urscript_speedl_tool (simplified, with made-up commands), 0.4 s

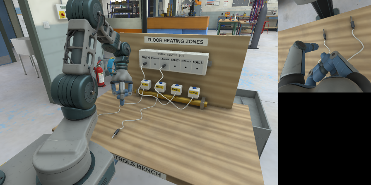R -98 397 697, -2 87 -49, -16 48 86, 16, tips 0 -39 157, -23 0 96, 0 -4 148, 16 0 127. Base. Camera 516, -1 45 89, 100 3 0

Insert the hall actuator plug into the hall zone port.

speedl(in_tool([0.037, -0.007, 0.123, 0.26, 0.32, -1.11]), a=5)
rq_move(253)
set_thumb([0.000, 0.000, 0.000])
set_index([0.000, 0.000, 0.000])
set_middle([0.000, 0.000, 0.000])
set_ring([0.000, 0.000, 0.000])
set_base([0.000, 0.000, 0.000])
